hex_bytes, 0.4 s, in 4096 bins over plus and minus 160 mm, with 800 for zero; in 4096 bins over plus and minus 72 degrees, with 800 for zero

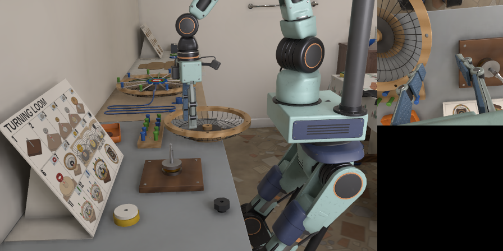R -9 360 1070, -1 100 -1, 20 -1 -98, 68. Base. Camera 487, -1 34 94, 100 3 0

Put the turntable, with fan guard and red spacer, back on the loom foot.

A7C3F28AA800800800812800800800
